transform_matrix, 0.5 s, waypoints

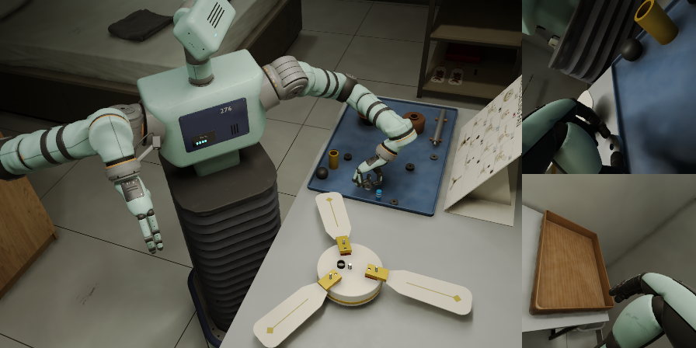R 470 -239 1231, 0 0 -100, 100 0 0, 81, tips 13 -10 103, 18 89 104, 3 90 105. L 231 406 846, 22 -6 -97, 28 96 0, 12, tips 15 -21 91, 15 -55 92, 5 -37 55. Base. Camera 1167 -215 1938, -71 21 -67, 37 92 -10
right matrix: 0.001 1.000 0.002 0.470 1.000 -0.001 -0.001 -0.239 -0.001 0.002 -1.000 1.231; gripper: 0.081; thumb: 0.013 -0.010 0.103; index: 0.018 0.089 0.104; middle: 0.003 0.090 0.105
left matrix: -0.935 0.276 0.221 0.231 0.269 0.961 -0.062 0.406 -0.229 0.001 -0.973 0.846; gripper: 0.012; thumb: 0.015 -0.021 0.091; index: 0.015 -0.055 0.092; middle: 0.005 -0.037 0.055
base: 0.000 0.000 0.000

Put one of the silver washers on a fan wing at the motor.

right matrix: 0.000 1.000 -0.003 0.470 1.000 0.000 0.000 -0.240 0.000 -0.003 -1.000 1.231
left matrix: -0.843 0.489 0.225 0.294 0.484 0.871 -0.079 0.349 -0.234 0.043 -0.971 0.896; gripper: 0.000; thumb: 0.014 -0.025 0.089; index: 0.016 -0.048 0.089; middle: 0.005 -0.037 0.053
base: 0.000 0.000 -0.001
